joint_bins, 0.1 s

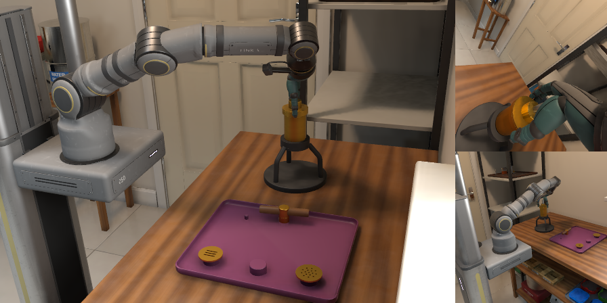R joints 9 59 48 47 -3 83 -86, 545 194 198, 0 0 -100, -29 96 0, 69, tips 13 -1 104, 18 80 105, 4 80 106. Torso joints 520. Base. Camera 856 -967 636, -36 84 -42, 93 37 -5

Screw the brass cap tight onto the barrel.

129 127 128 130 128 127 128 184 128 129 128 128 128 128 128 127 128 128 128 128 128
